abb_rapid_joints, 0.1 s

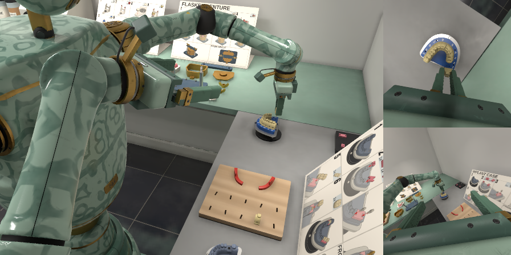R joints 84 38 -44 141 -132 74 24, 370 -1 1287, 43 85 -29, 88 -47 -7, 110. L joints 103 64 -115 70 125 -86 -138, 508 512 948, 3 -2 -100, -23 97 -3, 15. Torso joints 346. Base. Camera 548 -469 1533, -29 76 -58, 94 35 0
T_ROB_R: MoveAbsJ [83.6,38.0,-44.3,140.6,-132.5,74.0,23.6], vmax, fine, tool0;
T_ROB_R: g_MoveTo 110.0;
T_ROB_L: MoveAbsJ [103.4,63.7,-114.8,70.2,125.5,-85.5,-137.6], vmax, fine, tool0;
T_ROB_L: g_MoveTo 15.1;
Set_torso [346.2];
Set_base [0.0,0.0,0.0];

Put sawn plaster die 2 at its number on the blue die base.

T_ROB_L: MoveAbsJ [103.5,63.7,-114.9,70.4,125.2,-85.6,-137.2], vmax, fine, tool0;
T_ROB_L: g_MoveTo 0.1;
